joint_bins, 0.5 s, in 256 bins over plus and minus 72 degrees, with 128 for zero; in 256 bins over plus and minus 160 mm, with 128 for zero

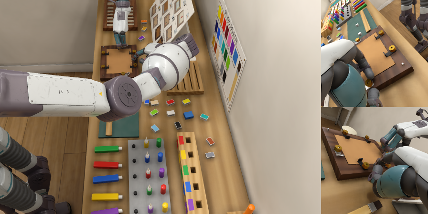R joints 61 -6 -62 41 94 -75 -90, 632 259 13, -11 18 -98, -49 84 22, 0, tips 44 96 117, 40 136 150, 7 50 80. L joints 72 64 -96 79 -53 65 72, 545 437 26, -1 -2 -100, 25 97 -2, 11, tips 24 -37 133, 26 -83 136, 9 -54 93. Torso joints 564. Base. Camera 285 -734 988, 25 60 -76, 94 -34 4

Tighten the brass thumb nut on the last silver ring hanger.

128 128 128 128 128 128 128 0 128 128 128 128 128 128 128 128 128 128 126 128 132 126 125 133 19 128 128 128 128 127 128 128 128 128 128 128 128 128
